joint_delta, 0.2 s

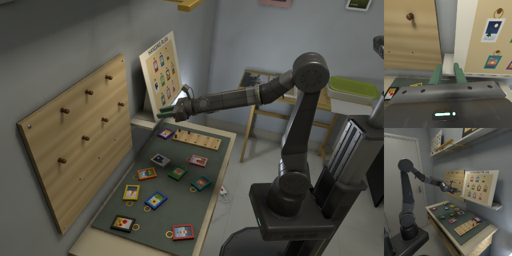R joints 19 15 96 29 1 -34, 586 -240 310, 87 -29 -39, -29 -96 7, 29. Torso joints 419. Base. Camera 574 741 953, -10 -80 -59, -100 8 6

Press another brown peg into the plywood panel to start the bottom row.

R562512486481609488500 B500500500
